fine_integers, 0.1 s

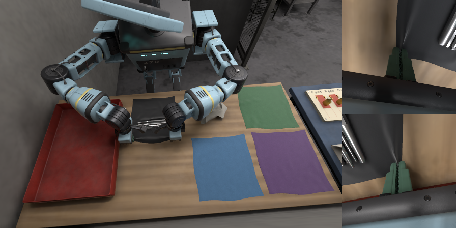R 551 -166 864, 1 0 -100, 100 -1 1, 3. L 559 44 864, 1 -1 -100, -100 0 -1, 3. Base. Camera 862 28 1597, -51 1 -86, 8 100 -4
55131,-16638,86387,22251,22045,103,262,55928,4397,86384,-22156,22255,-181,257,0,0,0

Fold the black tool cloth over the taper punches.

54405,-16681,87369,21966,21768,710,0,55161,4421,87351,-21862,21882,-883,0,8,7,-3
